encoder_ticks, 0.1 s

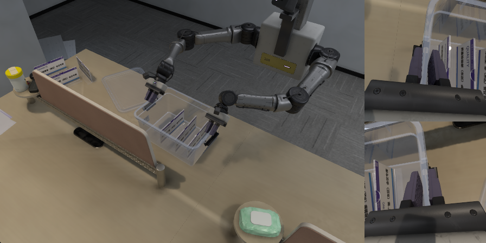R joints 87 50 -85 73 -117 47 33, 748 -414 961, 77 -2 -64, -2 -100 0, 14. L joints 84 0 -77 57 -144 69 60, 755 -45 961, 76 -1 -64, -2 -100 0, 14. Torso joints 216. Base. Camera 1552 363 1940, -57 -40 -72, -58 81 1
3038,2622,1081,2873,714,2582,2420,14,2999,2051,1172,2695,407,2829,2726,14,216,0,0,2048

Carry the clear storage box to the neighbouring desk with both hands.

3047,2630,1086,2888,714,2596,2424,0,3009,2054,1177,2710,413,2845,2726,0,216,0,0,2048
